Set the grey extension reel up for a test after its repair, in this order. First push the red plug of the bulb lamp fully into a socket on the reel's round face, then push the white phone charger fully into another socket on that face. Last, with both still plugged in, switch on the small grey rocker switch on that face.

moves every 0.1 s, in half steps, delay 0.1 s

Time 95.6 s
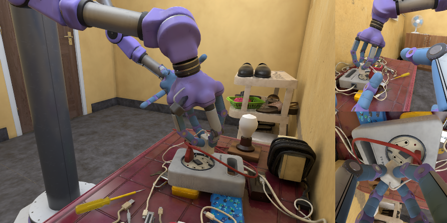C517 R526557373531594513463500593029t500476678i518500678m501524678r481500678 L504532438486481403438425524056t500538679i646500658m500462679r354500658

hold
hold
hold
hold
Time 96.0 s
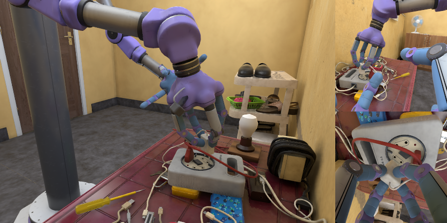C517 R526557373531594513463500593029t500476678i518500678m501524678r481500678 L504532438486481403438425524056t500538679i646500658m500462679r354500658

hold
hold
hold
hold
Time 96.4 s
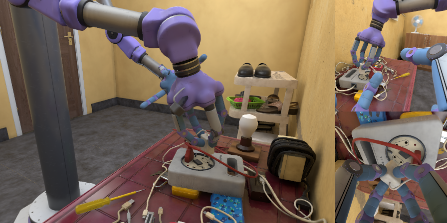C517 R526557373531594513463500593029t500476678i518500678m501524678r481500678 L504532438486481403438425524056t500538679i646500658m500462679r354500658

hold
hold
hold
hold
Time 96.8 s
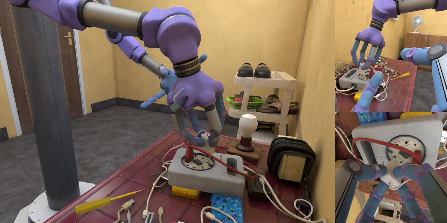C517 R526557373531594513463500593029t500476678i518500678m501524678r481500678 L504532438486481403438425524056t500538679i646500658m500462679r354500658

hold
hold
hold
hold
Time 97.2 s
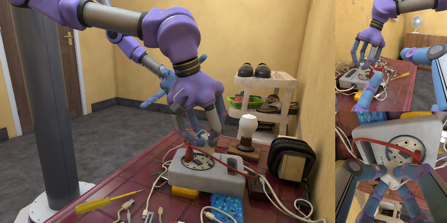C517 R526557373531594513463500593029t500476678i518500678m501524678r481500678 L504532438486481403438425524056t500538679i646500658m500462679r354500658

hold
hold
hold
hold
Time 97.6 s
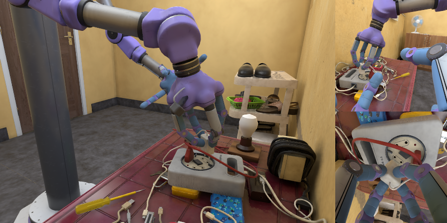C517 R526557373531594513463500593029t500476678i518500678m501524678r481500678 L504532438486481403438425524056t500538679i646500658m500462679r354500658

hold
R498504501497492503500
R497506503495484505500
R498504501493484504500t500518490i473500482m499473484r526500484
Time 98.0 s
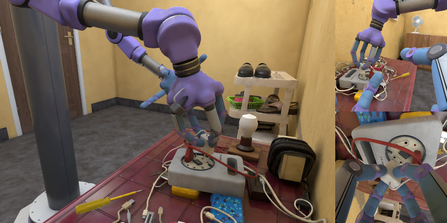C517 R526558373530595512461500592029t500476678i518500678m501524678r481500678 L504532438486481403438425524056t500538679i646500658m500462679r354500658

R496506501495488503500t500515492i477500486m499477487r522500487
R498504501498494501500t500517491i474500483m499474485r525500485
Rt500520489i471500481m499471483r528500482
R500502500i470500480m499469482r529500481
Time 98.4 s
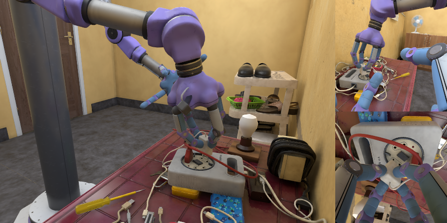C517 R525559374526596511453502588029t500475678i518500678m501525678r480500678 L504532438486481403438425524056t500538679i646500658m500462679r354500658

hold
hold
R497502503497492497500
R496502507495484497500
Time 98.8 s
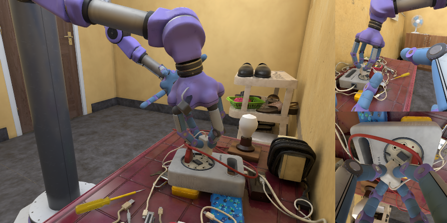C517 R525559374526596511453502588029t500475678i518500678m501524678r481500678 L504532438486481403438425524056t500538679i646500658m500462679r354500658

R496504507495486497500
R499506504
R498510501
R500510500
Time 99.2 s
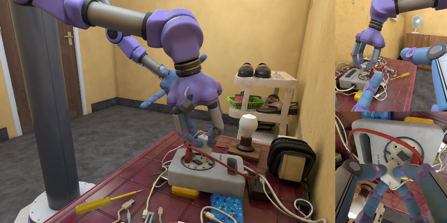C517 R525559375526596510446506584029t500475678i518500678m500524678r481500678 L504532438486481403438425524056t500538679i646500658m500462679r354500658

R498510499
R498510499
hold
R500506500
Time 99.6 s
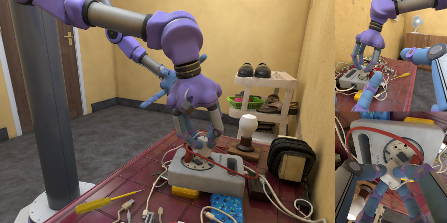C517 R525560375526596510446506584029t500475678i518500678m500524678r481500678 L504532438486481403438425524056t500538679i646500658m500462679r354500658

hold
hold
hold
hold
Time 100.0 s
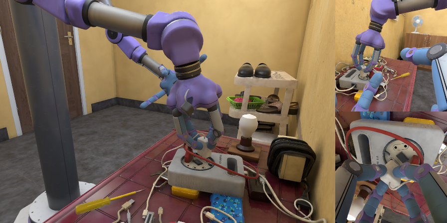C517 R525560375526596510446506584029t500475678i518500678m500524678r481500678 L504532438486481403438425524056t500538679i646500658m500462679r354500658

hold
hold
R501506498504500499500
R501508496504502501500
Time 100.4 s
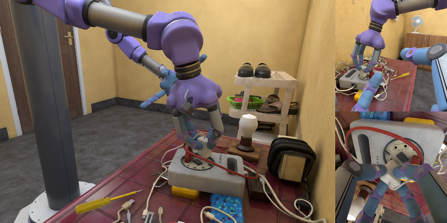C517 R525560375526596510446506584029t500475678i518500678m500524678r481500678 L504532438486481403438425524056t500538679i646500658m500462679r354500658

R501508496504502501500
R499510498504502501500
R496512499
R498512499
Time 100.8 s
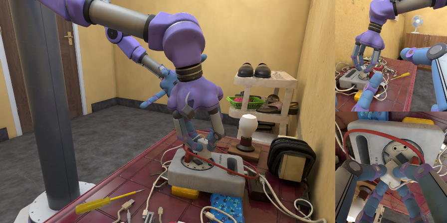C517 R525562374525596512446503584029t500475678i518500678m500524678r481500678 L504532438486481403438425524056t500538679i646500658m500462679r354500658

R498514501
R498516499
R498516501
R498512501
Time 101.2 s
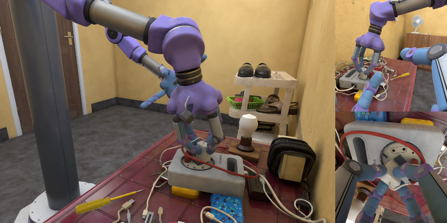C517 R524564374524596513446503584029t500475678i518500678m500524678r481500678 L504532438486481403438425524056t500538679i646500658m500462679r354500658

R496514501
R494516500
R493516502
hold
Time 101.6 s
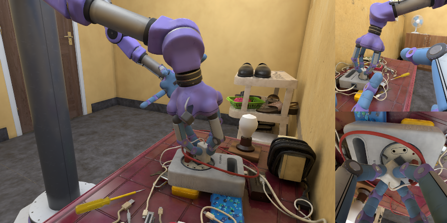C517 R525564374525596513447503584029t500475678i518500678m500524678r480500678 L504532438486481403438425524056t500538679i646500658m500462679r354500658

hold
hold
hold
hold
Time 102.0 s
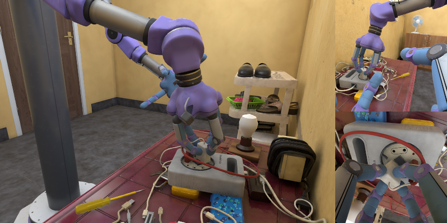C517 R525564374525596513447503585029t500475678i518500678m500524678r480499678 L504532438486481403438425524056t500538679i646500658m500462679r354500658

R498510501
R500502500
R502498501500504500500
R502498499501506498500
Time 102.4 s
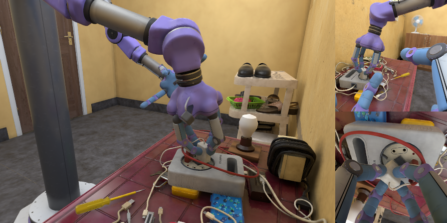C517 R525564374524596513447502584029t500475678i518500678m500524678r480500678 L504532438486481403438425524056t500538679i646500658m500462679r354500658

R504498499501508498500
R502500499501508498500
R502504501
R500508500
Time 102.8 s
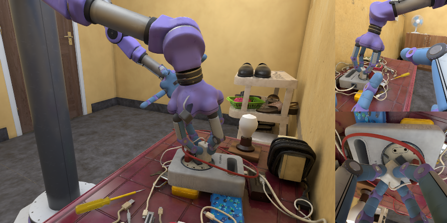C517 R525563374525596511451503587029t500475678i518499678m500524678r481500678 L504532438486481403438425524056t500538679i646500658m500462679r354500658

R500508500
R498510501
hold
hold
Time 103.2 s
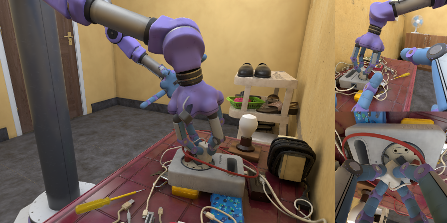C517 R525564374526596511451503587029t500475678i518500678m500524678r480500678 L504532438486481403438425524056t500538679i646500658m500462679r354500658

R496510501502504501500
R496512499502506501500
R496512499502508501500
R494514500502506501500
R491518502502504501500
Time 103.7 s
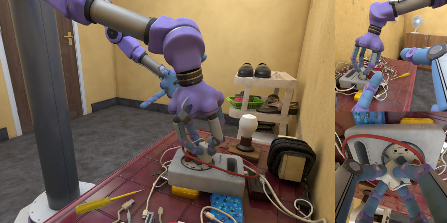C517 R526564373526596511454502589029t500475678i518500678m500524678r480500678 L504532438486481403438425524056t500538679i646500658m500462679r354500658

R489522503
R486528505
R484532506
R480538505
